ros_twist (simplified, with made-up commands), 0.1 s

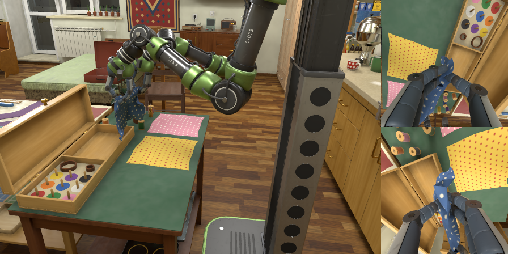R 535 -59 1010, 24 15 -96, -95 24 -20, 0, tips 0 -7 145, 12 4 146, -12 3 147. L 550 97 1029, 13 0 -99, 97 21 12, 0, tips 0 7 144, 12 -2 146, -12 -4 146. Base. Camera 178 1027 1371, 11 -90 -42, -99 -13 1

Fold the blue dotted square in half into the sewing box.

right_twist: {linear: {x: 0.028, y: -0.062, z: 0.051}, angular: {x: -0.35, y: 0.20, z: 0.32}}
right_gripper: {position: 0.000}
right_thumb: {thumb_x: 0.000, thumb_y: 0.000, thumb_z: 0.000}
right_index: {index_x: 0.000, index_y: 0.000, index_z: 0.000}
right_middle: {middle_x: 0.000, middle_y: 0.000, middle_z: 0.000}
left_twist: {linear: {x: 0.013, y: -0.002, z: -0.044}, angular: {x: 0.02, y: 0.04, z: -0.34}}
left_gripper: {position: 0.000}
left_thumb: {thumb_x: 0.000, thumb_y: 0.000, thumb_z: 0.000}
left_index: {index_x: 0.000, index_y: 0.000, index_z: 0.000}
left_middle: {middle_x: 0.000, middle_y: 0.000, middle_z: 0.000}
cmd_vel: {linear: {x: 0.000, y: 0.000}, angular: {z: 0.00}}
